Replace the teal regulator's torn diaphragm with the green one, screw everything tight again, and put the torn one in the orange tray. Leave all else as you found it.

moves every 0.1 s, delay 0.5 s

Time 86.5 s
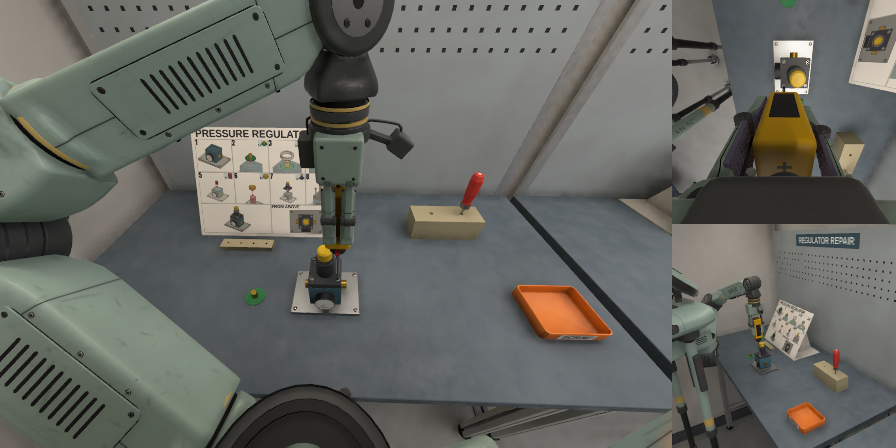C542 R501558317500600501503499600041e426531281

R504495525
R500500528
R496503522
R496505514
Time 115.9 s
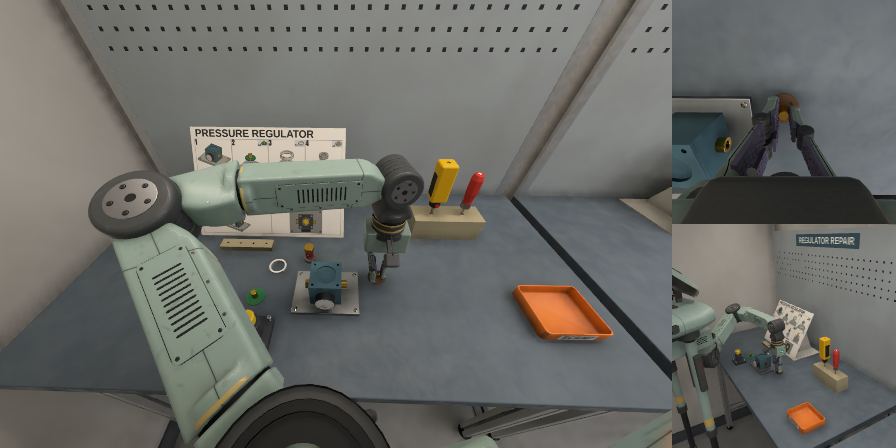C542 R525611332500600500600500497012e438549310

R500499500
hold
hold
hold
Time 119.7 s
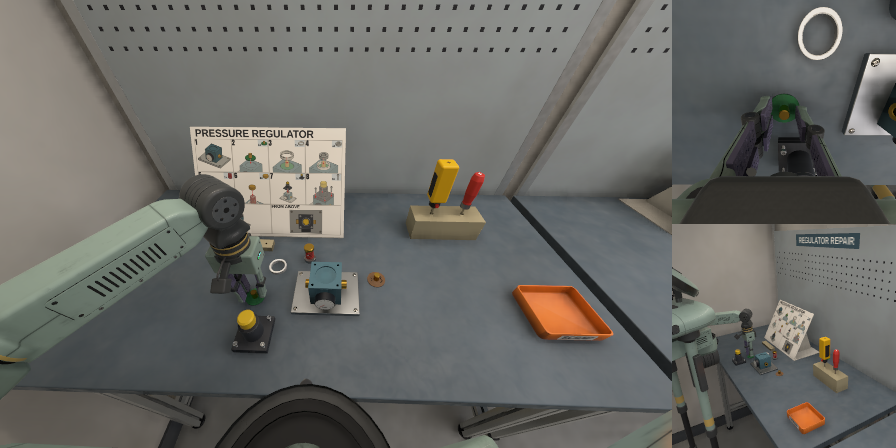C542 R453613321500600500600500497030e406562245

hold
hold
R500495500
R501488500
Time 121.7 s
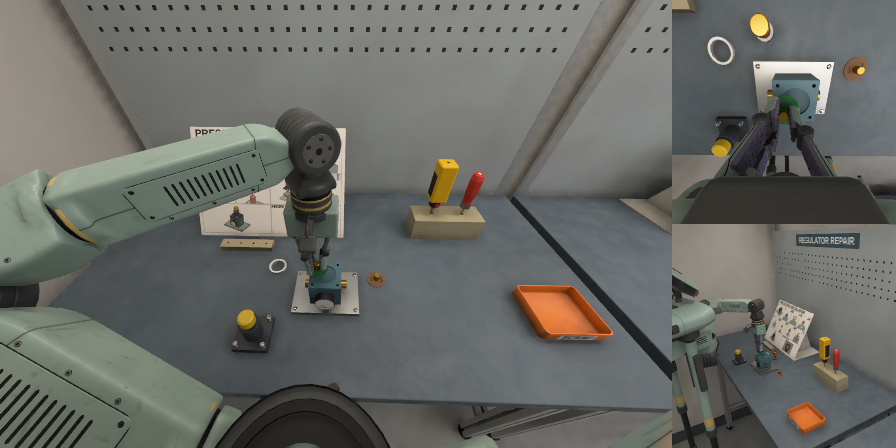C542 R492590323499600500600501497011e417541273

hold
R500501501
R500503501
R500505501
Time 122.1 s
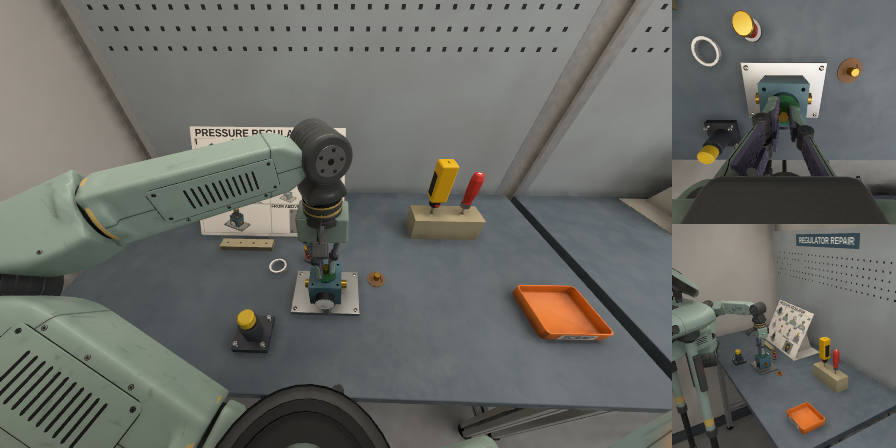C542 R495593323500600500600500497011e418543277

R500505500
R500505500
R500504500
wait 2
R500501500500500500518
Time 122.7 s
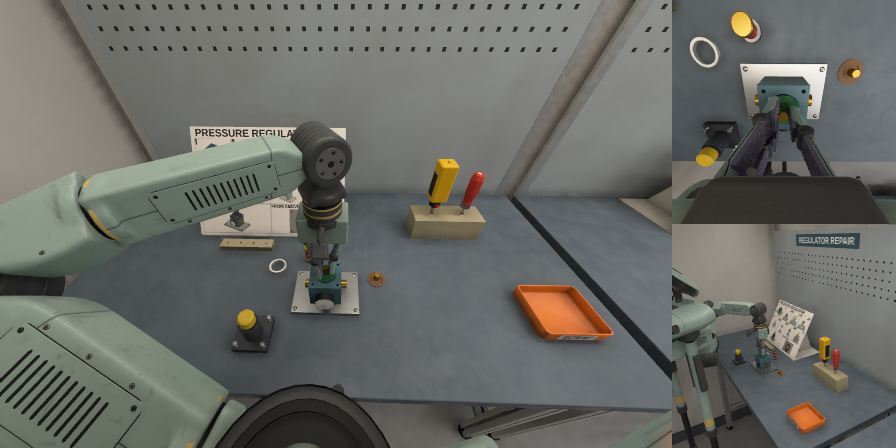C542 R495594324500600500600500497011e417543278

R500500500
hold
hold
hold
hold
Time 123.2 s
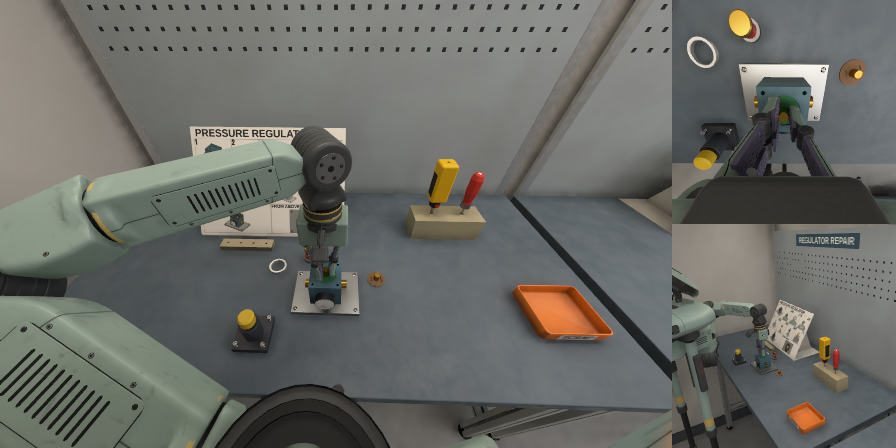C542 R495596324500600500600500497011e417544278

hold
hold
R500489500
R499479501500500500516
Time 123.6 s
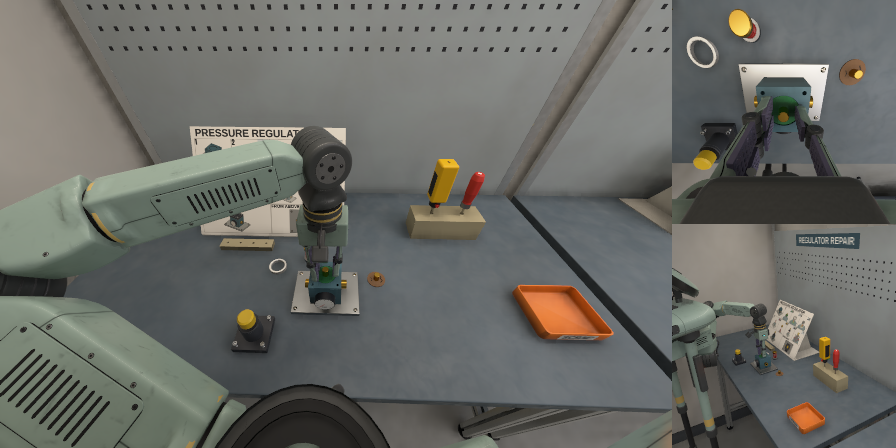C542 R495596324500600500600500497030e417544278

R497478506
R493486515
R487499529
R481510540e501508512
R478516546e502510514
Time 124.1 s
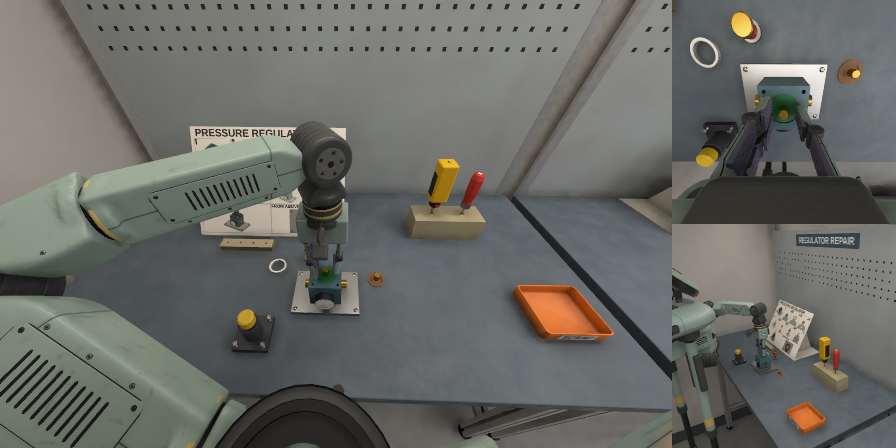C542 R495593324500600500600500497030e417543278

R480518544
R485522533
R491523519
R496516507
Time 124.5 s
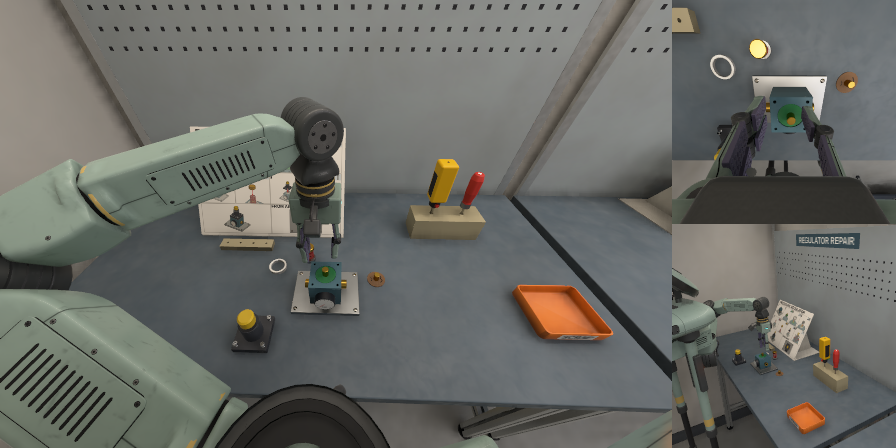C542 R491589332500600500600500497046e418542279

R499506502
hold
hold
R500513500
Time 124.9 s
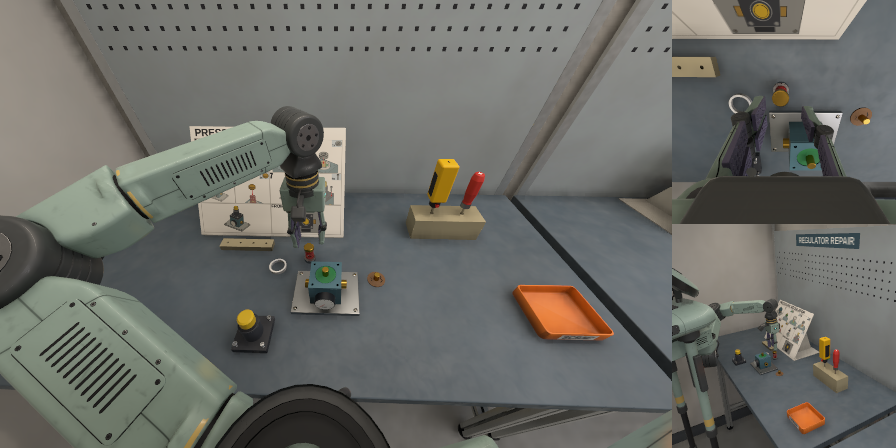C542 R483597347500600499600500497046e419547285

R501525500
R501532500
R500528500
R500519500
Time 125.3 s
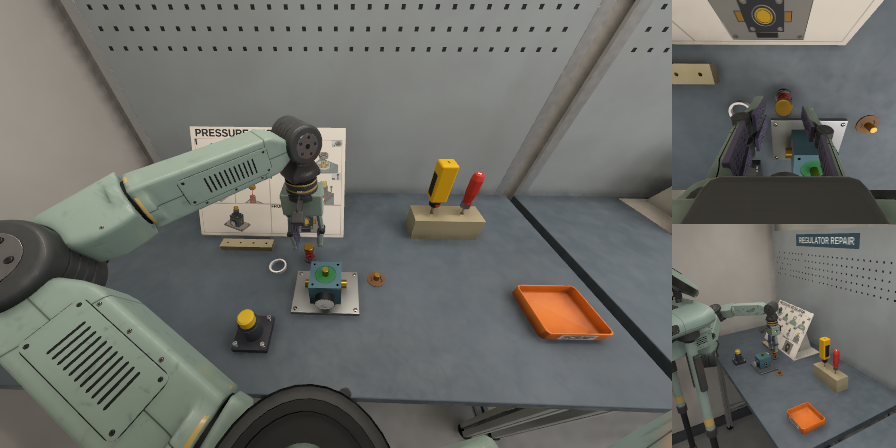C542 R483600349500600500600500497046e419549286

R500510500501500500477
hold
R500502500
hold
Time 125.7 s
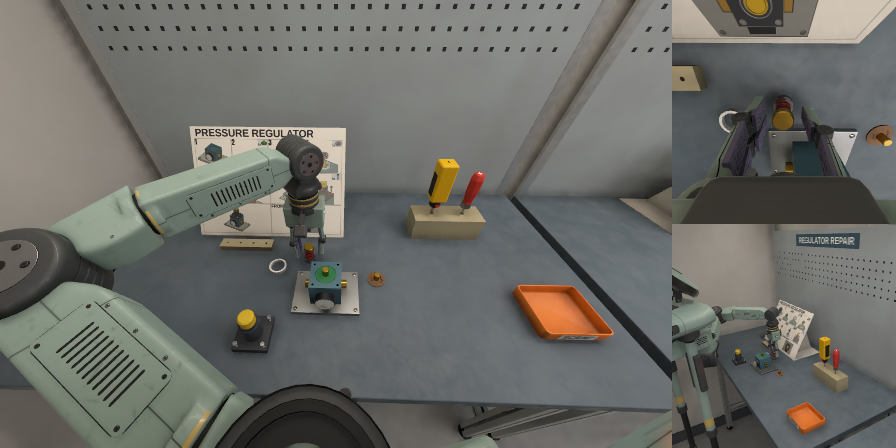C542 R483610349500600499600500497046e418553287

hold
R500500500
hold
R500499500
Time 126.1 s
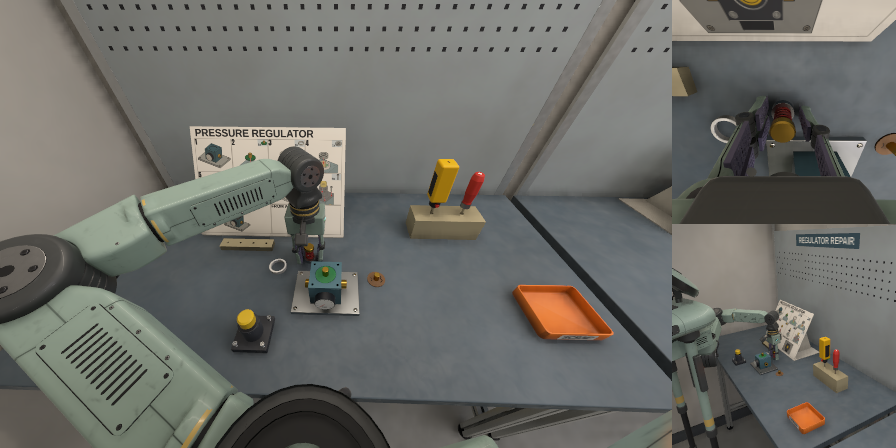C542 R483614349500600500600500497035e417556287

R500495500
R500488499
R501474497
R503461494
